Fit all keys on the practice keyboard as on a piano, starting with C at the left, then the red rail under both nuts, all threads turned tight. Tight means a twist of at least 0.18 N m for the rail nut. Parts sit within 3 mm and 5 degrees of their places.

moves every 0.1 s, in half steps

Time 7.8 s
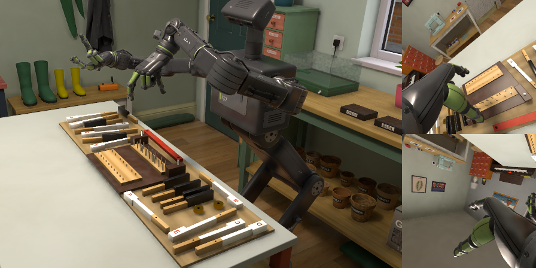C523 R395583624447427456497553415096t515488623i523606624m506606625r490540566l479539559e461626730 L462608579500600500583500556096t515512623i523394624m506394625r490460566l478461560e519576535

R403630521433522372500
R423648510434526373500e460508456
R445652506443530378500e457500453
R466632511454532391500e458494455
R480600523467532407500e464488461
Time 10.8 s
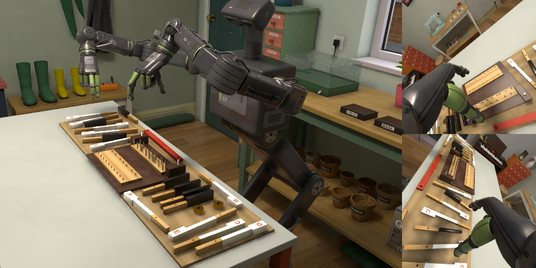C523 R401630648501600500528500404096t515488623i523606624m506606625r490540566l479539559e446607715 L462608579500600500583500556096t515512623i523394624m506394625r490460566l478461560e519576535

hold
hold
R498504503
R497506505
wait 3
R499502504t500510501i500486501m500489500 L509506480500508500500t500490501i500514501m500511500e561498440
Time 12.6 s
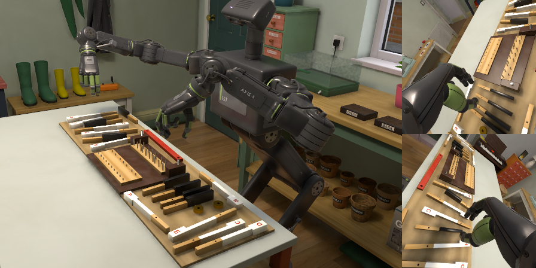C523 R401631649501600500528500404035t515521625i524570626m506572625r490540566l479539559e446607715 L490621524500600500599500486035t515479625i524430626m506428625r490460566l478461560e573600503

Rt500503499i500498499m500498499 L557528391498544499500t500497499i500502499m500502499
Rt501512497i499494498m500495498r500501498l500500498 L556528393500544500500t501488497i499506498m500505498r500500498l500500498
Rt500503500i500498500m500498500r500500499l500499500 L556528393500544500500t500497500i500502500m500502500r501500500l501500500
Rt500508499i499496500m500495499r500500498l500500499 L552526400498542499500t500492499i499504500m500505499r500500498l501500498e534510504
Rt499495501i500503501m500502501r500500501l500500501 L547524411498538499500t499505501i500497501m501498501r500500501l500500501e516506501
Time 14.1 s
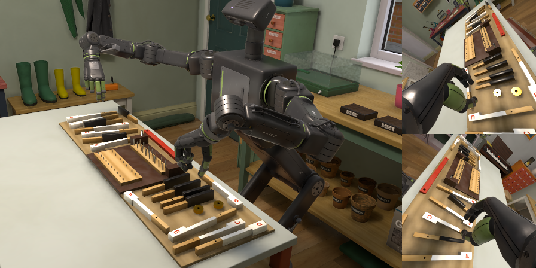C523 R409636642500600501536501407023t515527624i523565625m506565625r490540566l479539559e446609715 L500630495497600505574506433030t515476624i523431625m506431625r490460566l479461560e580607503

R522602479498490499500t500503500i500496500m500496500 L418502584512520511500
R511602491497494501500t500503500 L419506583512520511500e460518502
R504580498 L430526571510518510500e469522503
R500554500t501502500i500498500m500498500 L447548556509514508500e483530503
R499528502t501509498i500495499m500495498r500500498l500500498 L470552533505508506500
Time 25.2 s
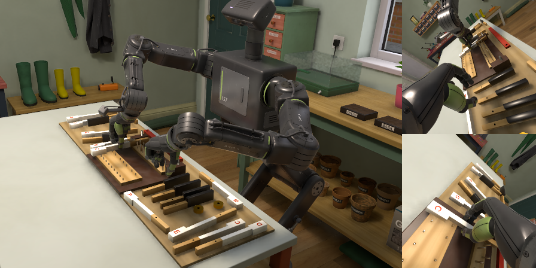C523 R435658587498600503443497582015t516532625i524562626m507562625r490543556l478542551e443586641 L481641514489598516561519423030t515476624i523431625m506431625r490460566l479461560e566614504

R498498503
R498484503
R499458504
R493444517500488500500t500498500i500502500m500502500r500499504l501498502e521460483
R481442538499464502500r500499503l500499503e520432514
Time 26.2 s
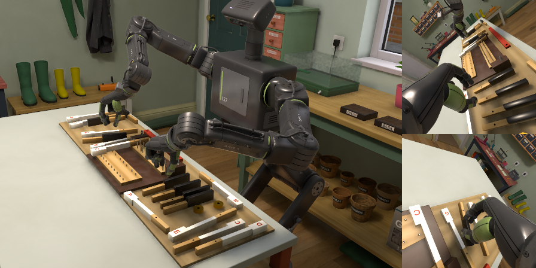C523 R426645604496600501407496536019t515530625i524564626m507563625r490541562l478540557e440575676 L481641515489598516561519423030t515476624i523431625m506431625r490460566l479461560e566614504

R457500577502424501500r500500502
R459502578502422501500r500500502l500500501
R459502578502422501500m500499500e528550616
R460500577503426499500r500500502e534552599
R461502571503432499500l501499501e535540573
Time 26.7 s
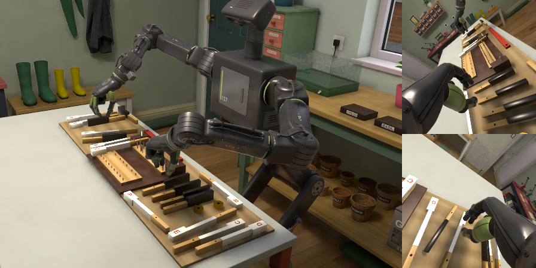C523 R415645623496600499406496466015t515531625i524562626m506562625r490541565l478540559e449590717 L481641515489598516561519423030t515476624i523431625m506431625r490460566l479461560e566614504

R463502564503434499500e531528550
R464502563503434499500e523522533
R467502562503436499500e515510517
R467502562503438499500e504508505
R467502562503436499500
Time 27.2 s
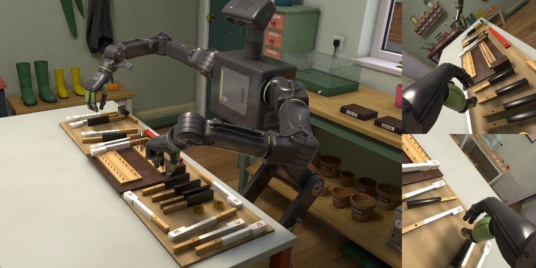C523 R405644641498600498446497416015t515531625i524562626m506562625r490541566l479539560e458601730 L481641514489598516561519423030t515476624i523431625m506431625r490460566l479461560e566614504

R467506562503434499500
R463504564503432499500
R461504568503428499500
R459504571501424498500
R456508572501424498500
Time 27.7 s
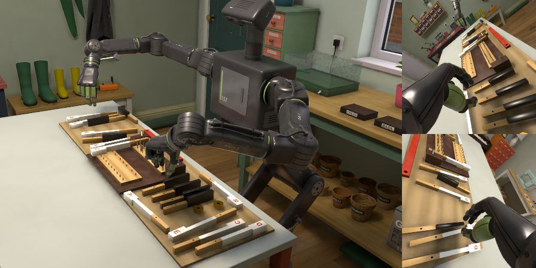C523 R397645657499600499501499400015t515531625i524562626m506562625r490541566l479539560e453599724 L481641514489598516561519423030t515476624i523431625m506431625r490460566l479461560e566614504

R458534566503430499500
R463558554503442499500
R475564536504466498500
R485554519503486499500e488500482
R490532510e503488502
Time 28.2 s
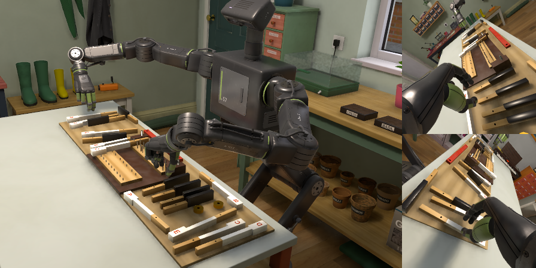C523 R389656670501600500548499412015t515531625i524562626m506562625r490541566l479539560e442602708 L481641514489598516561519423030t515476624i523431625m506431625r490460566l479461560e566614504

hold
hold
hold
hold
R492512504
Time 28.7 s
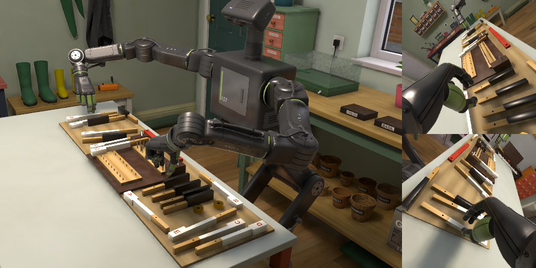C523 R389657670500600500548500412015t515531625i524562626m506562625r490541566l479539560e442602708 L481641514489598516561519423030t515476624i523431625m506431625r490460566l479461560e566614504

R492520504498502499500
R493526503
R495528504
R493526503
R492520504
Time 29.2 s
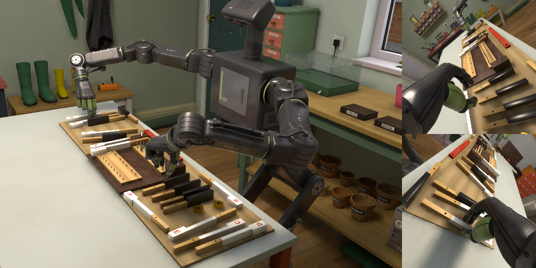C523 R389662670500600499547499412015t515531625i524562626m506562625r490541566l479539560e442604708 L481641514489598516561519423030t515476624i523431625m506431625r490460566l479461560e566614504

hold
hold
Rt500507499i500494500m500495500
hold
Ri499493500m500495500
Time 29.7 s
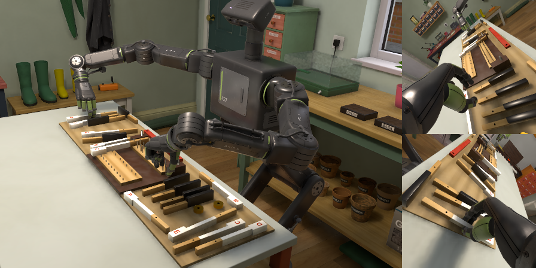C523 R389663670500600499547499412009t515534625i524559626m506559626r490541566l479539560e442604708 L481641514489598516561519423030t515476624i523431625m506431625r490460566l479461560e566614504

Ri499497499m500499499r500500499
R493506503t501509497i499496498m500497498r500500498l500500498
Rt501515495i499494497m500495497r500500497
Rt501516494i498493497m500494497r500500497l501500497
Rt501515495i498492497m499493497r500500497
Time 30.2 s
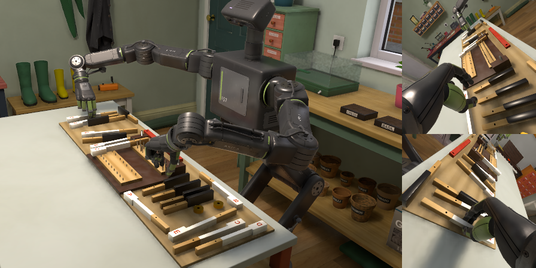C523 R389663670500600499547499412007t515536624i524558626m507559625r490540563l479539557e442604708 L481641514489598516561519423030t515476624i523431625m506431625r490460566l479461560e566614504

Rr500500497l501501497
Rr500500497
Rr500500497l500500498
Rr500500497l500500498
hold
Rr499501498l500501498
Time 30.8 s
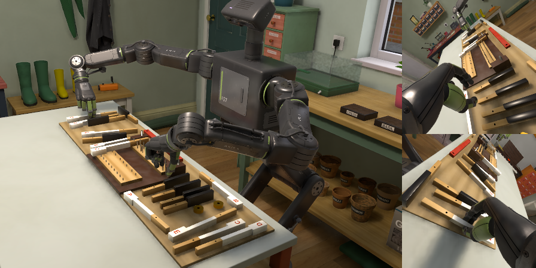C523 R389663670500600499547499412007t515536624i524558626m506558625r490541558l479540553e442605708 L481641514489598516561519423030t515476624i523431625m506431625r490460566l479461560e566614504

hold
hold
R493504503t502514495r500501499l500501499
hold
hold
R495478504r500501499
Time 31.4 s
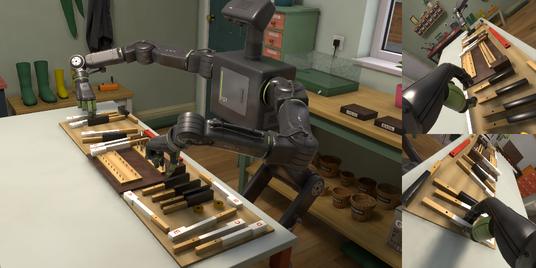C523 R390663670500600499547499412007t515536624i524558626m506558625r490542557l478541551e442604708 L481641514489598516561519423030t515476624i523431625m506431625r490460566l479461560e566614504

R496448499
R507418483
R520406460499498497500e517452521
R539432429e515456517
R552470402498498499500e509472511
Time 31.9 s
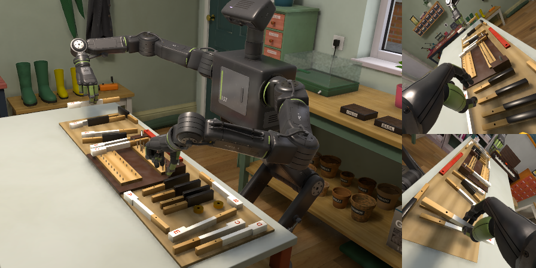C523 R397644658501600499548499412007t515536624i524558626m506558625r490542556l478541551e445597712 L481641514489598516561519423030t515476624i523431625m506431625r490460566l479461560e566614504

R560494391498498499500e503478499
R558500390497496498500
R560502388
R561504386
R563502386498498499500e478472444
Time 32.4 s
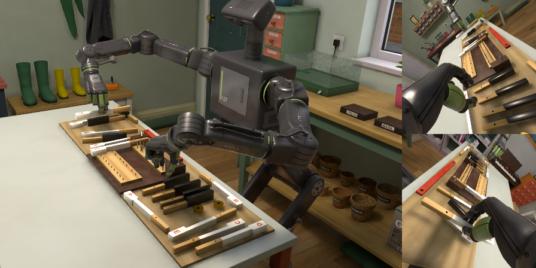C523 R413643627502600499550498413007t515536624i524558626m506558625r490542556l478541551e443595709 L481641514489598516561519423030t515476624i523431625m506431625r490460566l479461560e566614504

R562502388496496499500e476466433
R561502389e475466423
R562504388498498499500e474470407
R562504388498498499500e476470397
R561504389e481472390
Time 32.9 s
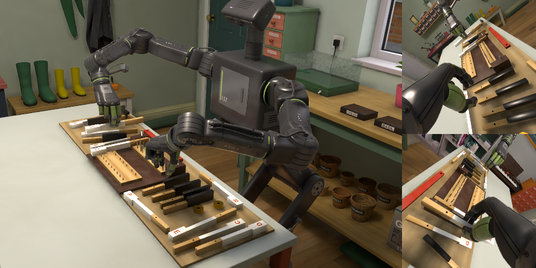C523 R430643597502600498552497415007t515536624i524558626m506558625r490542556l478541551e438590693 L481641514489598516561519423030t515476624i523431625m506431625r490460566l479461560e566614504

R558508397497498498500e487472384
R551514411
R529528447497498501500
R511536481
R500526500
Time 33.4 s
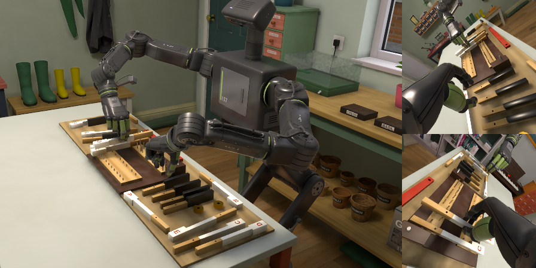C523 R440649580503600497553496415007t515536624i524558626m506558625r490542556l478541551e436590678 L481641514489598516561519423030t515476624i523431625m506431625r490460566l479461560e566614504

R498510503
hold
R499502502
hold
hold
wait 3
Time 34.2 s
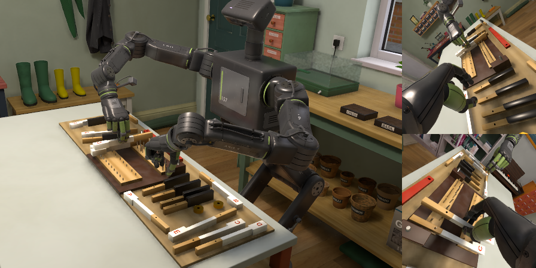C523 R439649580503600497553496415007t515536624i524558626m506558625r490542556l478541551e435590678 L481641514489598516561519423030t515476624i523431625m506431625r490460566l479461560e566614504

R497500505
hold
hold
hold
R498508503499498502500
R498512503498496503500
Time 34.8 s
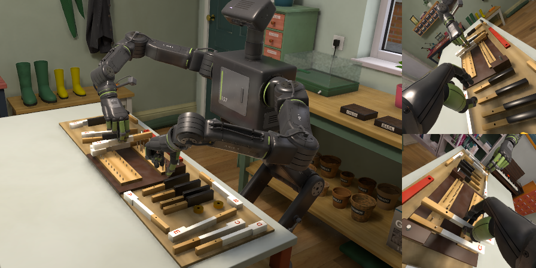C523 R439649581502600497553496415007t515536624i524558626m506558625r490542556l478541551e435590678 L481641514489598516561519423030t515476624i523431625m506431625r490460566l479461560e566614504

R499512504
R501510503
R499508502
R497508501
R498508503
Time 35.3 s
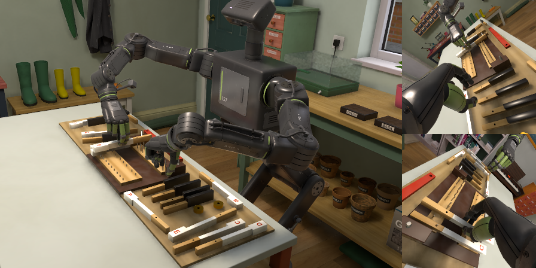C523 R439652580501600496554496416007t515536624i524558626m506558625r490542556l478541551e435592678 L481641514489598516561519423030t515476624i523431625m506431625r490460566l479461560e566614504

R499508504
R499506504
hold
hold
R499508502503500499500
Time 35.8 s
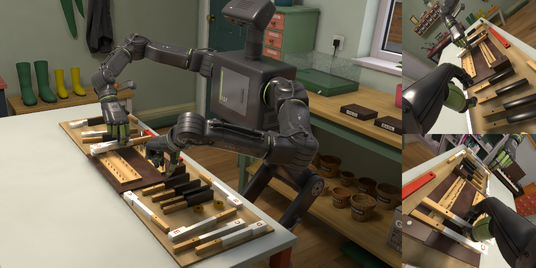C523 R439653581501600496554496416007t515536624i524558626m506558625r490542556l478541551e435592678 L481641514489598516561519423030t515476624i523431625m506431625r490460566l479461560e566614504

R499512502504500498500e501486450
R499514502e502484455
R498512503501502498500
hold
hold
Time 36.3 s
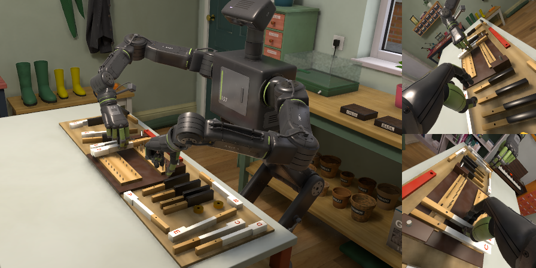C523 R439655581503600498554497416007t515536624i524558626m506558625r490542556l478541551e435592676 L481641514489598516561519423030t515476624i523431625m506431625r490460566l479461560e566614504

hold
Rt501507498i499496499m500497499 L517500485497500498500
Rt501500500i500499500m500499500 L539500461493500495500t500496500i500504500m500505500
Rt500498500i500502500m500502500 L561500435490500493500
R501494503t500497500i500503500m500503500 L578502418487500491500i500505500m500505500
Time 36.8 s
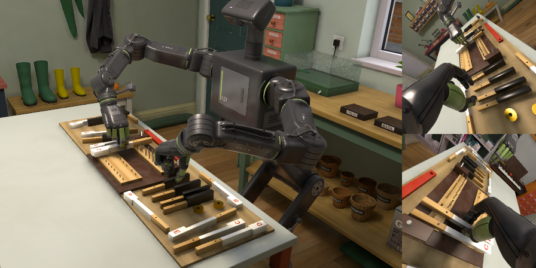C523 R439655581503600498554497416011t515533625i524559626m506560625r490542556l478541551e435592676 L491641503493599511562513422023t515473624i523435625m506435625r490460566l479461560e571613503

R501474503 L585504411485500490500t500497500i500504500m500503500
R494452508t500501500m500501500r500500501 L581514413485500490500t500497500m500502500
R476440535495502497500t500498500i500503500m500502500r500498503l500499504 L567542430487500491500e538500502
R455442562492506494500t500497500m500502500r500498506l500499503 L547568452490500493500i500502500m500502500
R439466586488506492500t500497500r500499504l501497504e507496543 L526568476t501491498i500505499m500505498r500500498l500499498
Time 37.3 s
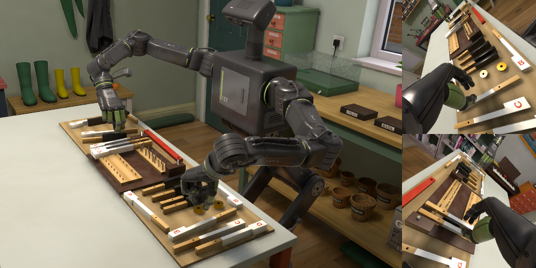C523 R433642589505600494551492415017t515531624i524563626m506563625r490540561l478540554e436590685 L509651483499600500562500422016t515469624i523439625m506439625r490460566l479461560e581612503

R431490598488506489500l501499504e507508546 L509552494t500498500i500501500m500501500r500501500l500500499
R431504598490506490500r500500502l500499504e509510543 L502528501t501492498i500503499m500503499r500500498l500500498
R437504588490506493500 Lt500503501i500497500m500497501r500500501l500500501
R452502567492504494500r500500502l500500502
R468502543496502495500r500500502 Li500497501
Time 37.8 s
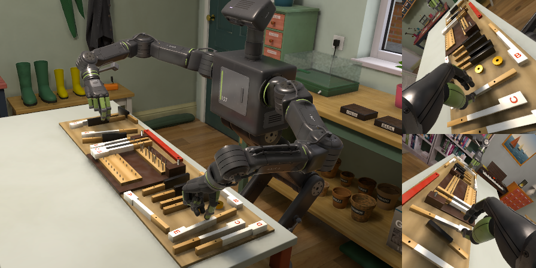C523 R418641610511598484546480414018t515530624i524564626m506563625r490540563l478539559e440596702 L509656482499600500562500422012t515466624i523439625m506439625r490460566l478461559e582614503

R484504520r500500502
R493504507500500500500r500500502
R499502502
hold
hold
hold
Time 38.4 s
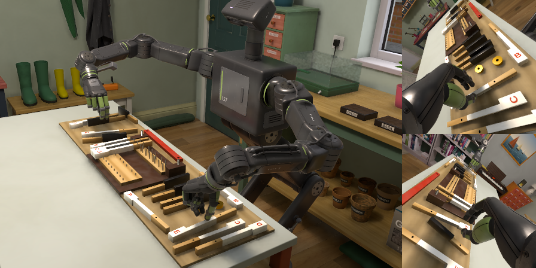C523 R417642612512598483546480413018t515530624i524564626m506563625r490541566l478539559e440597702 L509656482499600500562500422015t515468624i523438625m506438625r490460566l478461559e582614503

hold
hold
R497502501
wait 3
L501508506499500497500
L501518506
L499524504
L499524504
